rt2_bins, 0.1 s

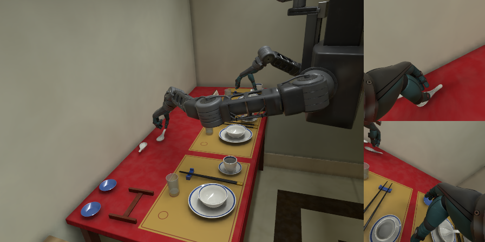R 470 -222 937, 0 0 -100, 100 0 0, 96, tips 15 -12 123, 21 106 124, 4 106 125, -13 107 122. L 752 221 830, 2 -7 -100, -93 -37 0, 13, tips 15 -33 125, 23 -61 125, 6 -61 125, -10 -40 66. Base. Camera -118 1067 1435, 59 -68 -44, -79 -61 -11

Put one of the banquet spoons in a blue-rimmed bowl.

0 128 128 128 128 128 128 0 128 128 128 128 128 128 128 128 128 128 128 128 129 129 126 128 128 128 215 128 130 128 128 126 128 128 125 127 128 128 128 128 128 128
